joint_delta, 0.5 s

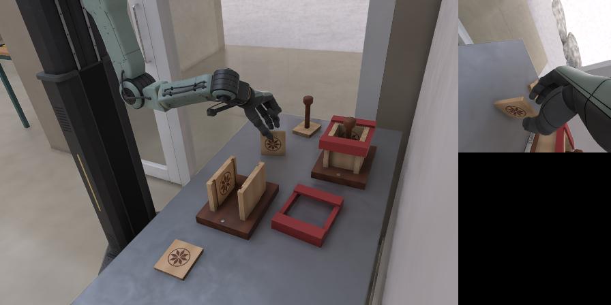R joints 5 2 105 46 -89 -106, 541 115 102, 46 13 -88, -15 99 6, 42, tips 20 24 149, 31 85 150, 8 85 150, -13 48 80. Torso joints 751. Base. Camera 878 -772 635, -41 73 -54, 89 44 -9

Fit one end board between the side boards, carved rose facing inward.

R492504473492509412482t500510500i500491500m500491500r500500499 B500500500
